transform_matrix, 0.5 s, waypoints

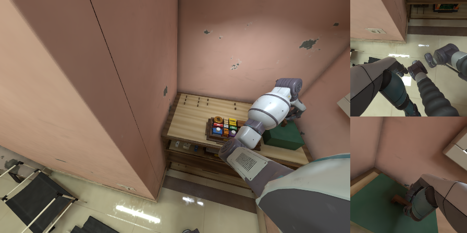R 411 -855 887, 0 0 -100, -58 -81 0, 12, tips 22 42 152, 33 74 154, 9 74 154. L 74 144 673, -78 -5 -63, -63 -3 78, 119, tips 21 14 152, 30 -130 154, 6 -130 154. Base. Camera 169 -28 1477, 62 -24 -75, -36 -93 0
right matrix: 0.813 -0.582 0.000 0.411 -0.582 -0.813 -0.004 -0.855 0.002 0.004 -1.000 0.887; gripper: 0.012; thumb: 0.022 0.042 0.152; index: 0.033 0.074 0.154; middle: 0.009 0.074 0.154
left matrix: 0.053 -0.629 -0.776 0.074 -0.999 -0.027 -0.046 0.144 0.007 0.777 -0.630 0.673; gripper: 0.119; thumb: 0.021 0.014 0.152; index: 0.030 -0.130 0.154; middle: 0.006 -0.130 0.154
base: 0.000 0.000 0.000

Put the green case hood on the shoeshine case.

right matrix: 0.816 -0.579 -0.001 0.411 -0.579 -0.816 -0.004 -0.855 0.001 0.003 -1.000 0.919; gripper: 0.000; thumb: 0.024 0.064 0.145; index: 0.031 0.062 0.151; middle: 0.008 0.065 0.150
left matrix: 0.053 -0.629 -0.776 0.074 -0.999 -0.027 -0.046 0.144 0.008 0.777 -0.630 0.673
